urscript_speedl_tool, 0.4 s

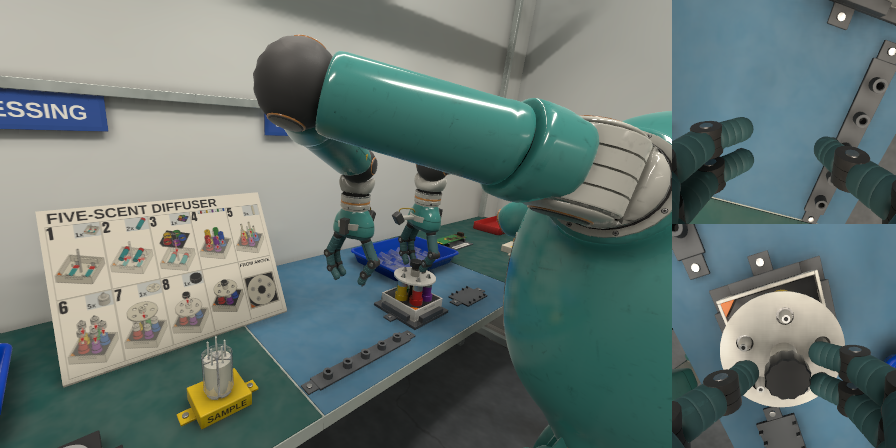R 210 306 742, -3 100 5, -42 -5 91, 32, tips 0 -25 145, 12 24 146, -12 24 147. L 46 305 651, 0 100 1, 81 0 -59, 39, tips 0 29 145, 12 -28 146, -12 -28 146. Base. Camera 436, 1 28 96, 100 -5 0

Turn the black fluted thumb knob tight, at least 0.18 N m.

speedl(in_tool([-0.006, -0.001, 0.000, 0.01, 0.12, -2.08]), a=5) # right
rq_move(190) # right
set_thumb([0.000, 0.000, 0.000]) # right
set_index([0.000, 0.000, 0.000]) # right
set_middle([0.000, 0.000, 0.000]) # right
speedl(in_tool([0.000, 0.000, 0.000, 0.00, 0.00, 0.00]), a=5) # left
rq_move(176) # left
set_thumb([0.000, 0.000, 0.000]) # left
set_index([0.000, 0.000, 0.000]) # left
set_middle([0.000, 0.000, 0.000]) # left
set_base([0.000, 0.000, 0.000])
